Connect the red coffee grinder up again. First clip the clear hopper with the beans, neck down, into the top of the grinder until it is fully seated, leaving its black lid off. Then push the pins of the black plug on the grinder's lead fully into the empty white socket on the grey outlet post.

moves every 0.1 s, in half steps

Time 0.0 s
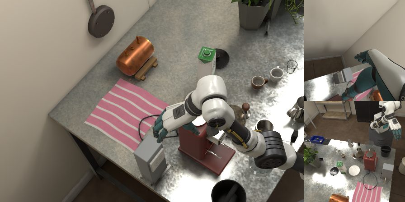C558 R491772383500600500401500487096t515488623i521606624m504606625r487607622l472604602e560786373

R504498498
R502502512496498502500
R497508534488492502500
R490516562480488503500
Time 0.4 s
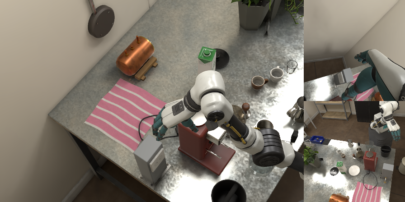C558 R490774387500600495401499484096t515488623i521606624m504606625r487607622l472604602e559787376

R485524581474484507500
R483530587470484511500
R483532583467484513500
R485532579469486515500
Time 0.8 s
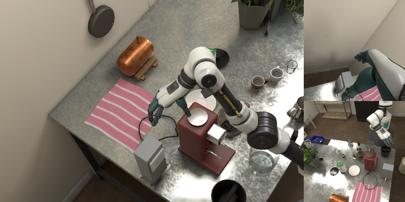C558 R485780404495596473404488474096t515488623i521606624m504606625r487607622l472604602e558790391

R489534580469488517500
R495538580469490517500
R501544582469490515500
R507542570474492511500
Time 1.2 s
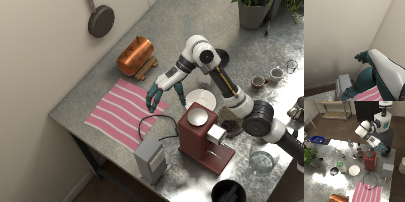C558 R483788420488588453408472471096t515488623i521606624m504606625r487607622l472604602e559798407

R514532555478494507500e528506551
R515520529486496505500e529488533
R512506506e519484515
Re506496506
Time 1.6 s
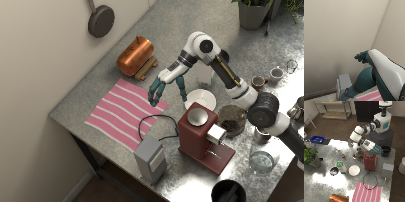C558 R484792426487583445410467471096t515488623i521606624m504606625r487607622l472604602e564797414

hold
hold
R506498498
hold
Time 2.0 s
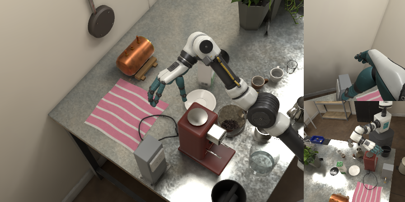C558 R484792426487583445410467472096t515488623i521606624m504606625r487607622l472604602e564797414

R506498496e506494504
Re516480505
R506498494e520470505
Re520472505
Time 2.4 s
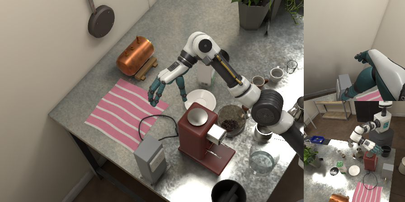C558 R484792426487583445410467472096t515488623i521606624m504606625r487607622l472604602e567793414

Re516474507
Re512480506
R504498496
Re500498504
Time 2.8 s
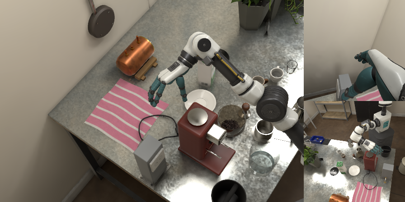C558 R484792426487583445410467472096t515488623i521606624m504606625r487607622l472604602e570788414

hold
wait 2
Ri500501500
Rt500495498i500507497m500503498r500501499
Rt499487494i500515492m500511494r500507496l500503498
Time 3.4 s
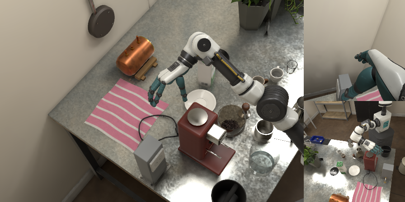C558 R484792426487583446410467472096t515486622i521608623m504608624r487607621l472604602e570788414

Rt498480488i500521486m500515491r500512493l500507495
Rt499481486i500520485m500520485r500519487l498516487
Rt498488489l498518484
Rt501494493m500509492
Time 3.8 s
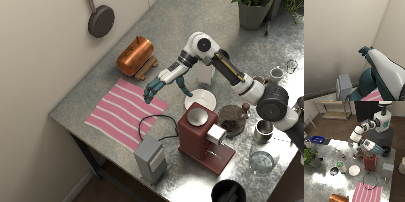C558 R484792426487583446410467472096t513465608i521629608m504628610r487626609l470620589e570788414

Rr500507494
Ri500500499r500504496l499504496
hold
R504500502500502500500
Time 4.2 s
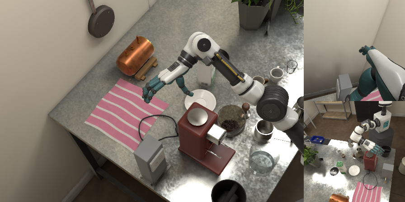C558 R484792426487583446410467472096t515464606i521630607m504630608r487630604l469625584e570788414

R501508514498504498500
R501518532496508498500
R500528548496512498500
R504534560496514496500
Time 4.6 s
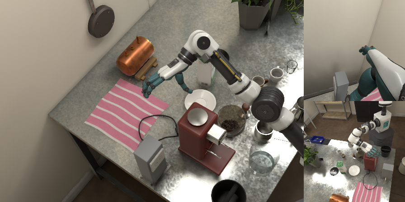C558 R483797434485582445408468478096t515464606i521630607m504630608r487631604l469625583e567793417

R509540566496516496500
R515544569498518494500e483564533
R523542569500520494500e489562536
R529540565502518494500e493570532
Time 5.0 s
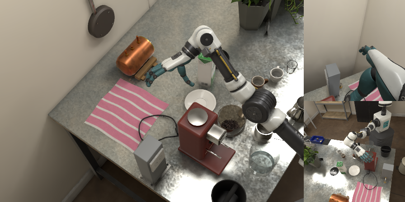C558 R485805449481582446404472491096t515464606i521630607m504630608r487631604l469625583e563806423

R532540557504518494500e497568534
R534532547506514494500
R533526537508512494500
R529516525506510496500
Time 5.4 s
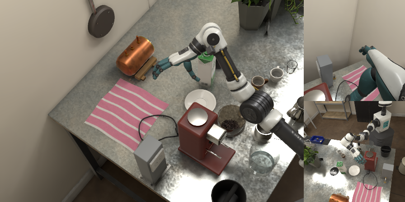C558 R490812460479585452403476499096t515464606i521630607m504630608r487631604l469625583e563818428

R524510513504508496500
R516506507502504498500
hold
hold
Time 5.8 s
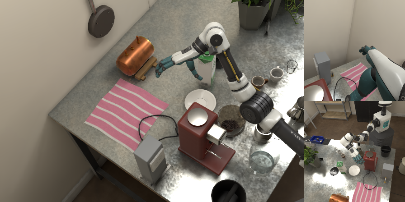C558 R492814462479586453403477501096t515464606i521630607m504630608r487631604l469625583e563822431

hold
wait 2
R506496492
R508496490
R510496492502500500500
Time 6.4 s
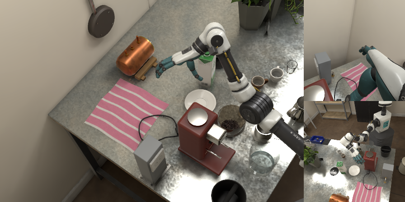C558 R493814461479586453403477501096t515464606i521630607m504630608r487631604l469625583e563823431

R508496494
hold
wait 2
R504498496e504498504
R504500496e506502508
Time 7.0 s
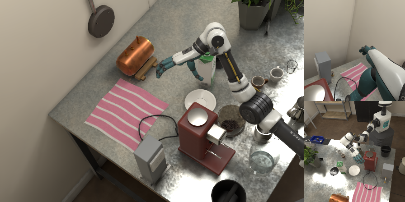C558 R493814461479586454403477501096t515464606i521630607m504630608r487631604l469625583e563824431

Re510504510
Re512504512
Re515504515
Re521504519
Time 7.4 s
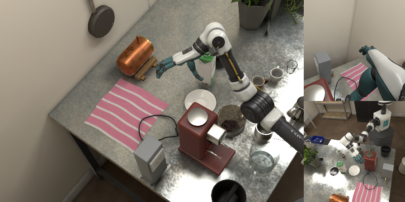C558 R493814461479586454403477501096t515464606i521630607m504630608r487631604l469625583e565826433

Re525500519
Re527498519
Re527496519
Re529492519
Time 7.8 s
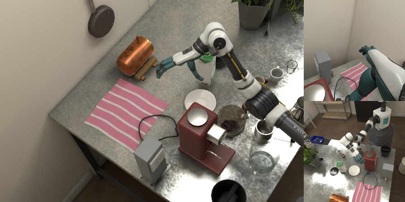C558 R493814461479586454403477501096t515464606i521630607m504630608r487631604l469625583e570826437

Re531488519
Re533484519
Re533482517
Re531480515
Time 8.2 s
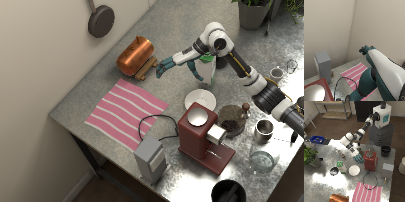C558 R493814461479586454403477501096t515464606i521630607m504630608r487631604l469625583e577824441

R504496496e526480513
Re522482511
Re516486507
Re510488504
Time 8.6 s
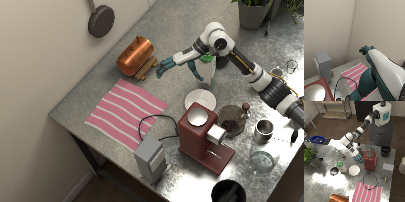C558 R493814461479586454403477501096t515464606i521630607m504630608r487631604l469625583e582820444

R502496496
hold
hold
hold
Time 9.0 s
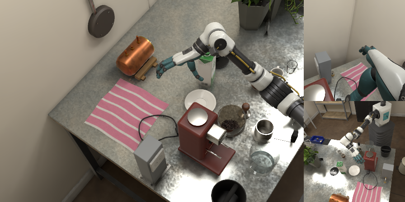C558 R493814461479586454403477501096t515464606i521630607m504630608r487631604l469625583e582820444

hold
R524514505500490498500
R546534512500482494500
R571554521496474490500
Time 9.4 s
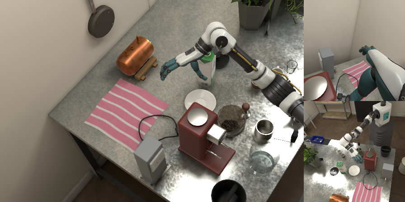C558 R499819463485587452402480493096t515464606i521630607m504630608r487631604l469625583e585820446

R585562523492470490500
R595564526488468490500
R597560524486470491500
R599560520484472491500
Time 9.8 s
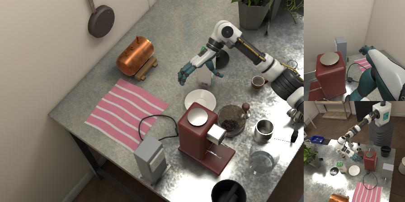C558 R518832469502583444405485474096t515464606i521630607m504630608r487631604l469625583e594817450

R598564514484474493500
R594572504490472494500
R588578493496468494500
R573586479504464492500
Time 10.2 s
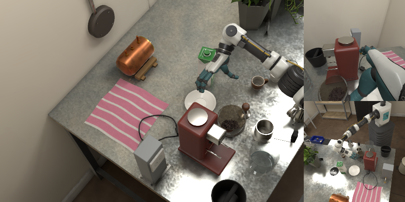C558 R536848471518579441412487455096t515464606i521630607m504630608r487631604l469625583e600817453

R557592464510464490500
R542588454512464488500
R534578451512468488500
R526562455510474492500
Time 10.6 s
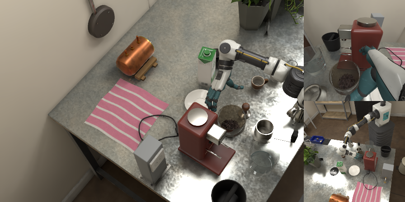C558 R544866464536581454424497435096t515464606i521630607m504630608r487631604l469625583e604819454

R521542465508480496500
R513522478504488498500
hold
hold
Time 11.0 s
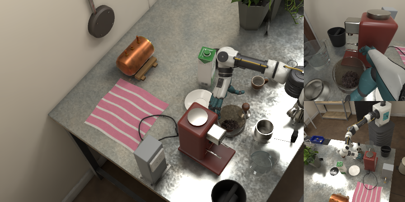C558 R546870461541582459429500429096t515464606i521630607m504630608r487631604l469625583e606820454

hold
R504496494
hold
hold
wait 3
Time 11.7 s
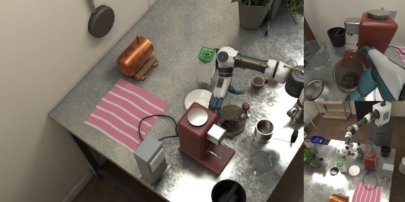C558 R546870461540582459429500429096t515464606i521630607m504630608r487631604l469625583e606819454

R502494496
hold
hold
hold
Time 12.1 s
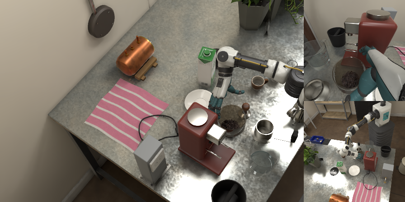C558 R546870461540582459429500430096t515464606i521630607m504630608r487631604l469625583e606820454

R505512482500498500500
R507526468502496500500
R509536464502494500500
R509536472
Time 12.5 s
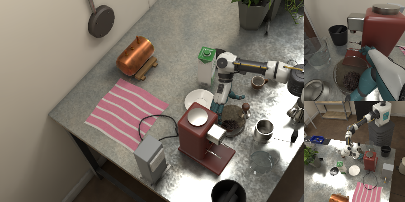C558 R547876457542582461431500427096t515464606i521630607m504630608r487631604l469625583e607818454

R507536478
R507534486500500500500
R508530490
R506524492
